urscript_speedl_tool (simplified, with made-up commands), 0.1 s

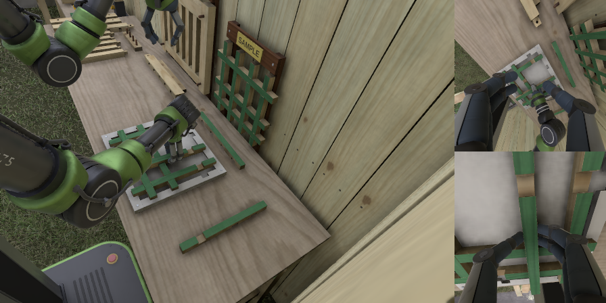R -114 681 600, -3 100 -6, 55 -4 -84, 16, tips 0 -16 144, 12 17 145, -12 17 146. L -152 378 804, 0 100 0, 99 0 -10, 40, tips 0 29 145, 12 -28 147, -12 -28 147. Base. Camera 721, 8 73 68, 99 -11 0

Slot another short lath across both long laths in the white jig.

right: speedl(in_tool([-0.013, -0.001, 0.001, 0.00, 0.00, 0.00]), a=5)
right: rq_move(252)
right: set_thumb([0.000, 0.000, 0.000])
right: set_index([0.000, 0.000, 0.000])
right: set_middle([0.000, 0.000, 0.000])
left: speedl(in_tool([0.000, 0.000, 0.000, 0.00, 0.00, 0.00]), a=5)
left: rq_move(173)
left: set_thumb([0.000, 0.000, 0.000])
left: set_index([0.000, 0.000, 0.000])
left: set_middle([0.000, 0.000, 0.000])
set_base([0.000, 0.000, 0.00])
